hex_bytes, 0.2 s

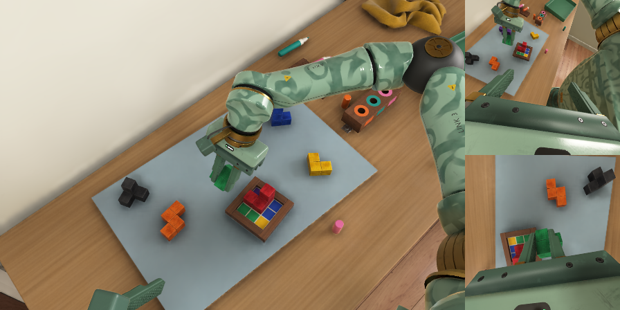R -31 731 383, -27 93 -26, -80 -6 60, 24. L -56 501 81, 51 67 54, 79 -11 -60, 110. Base. Camera 848, -1 86 52, 100 2 0

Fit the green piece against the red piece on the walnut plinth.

7F572B7CE8089CC835CDF800800800800800800000800800800
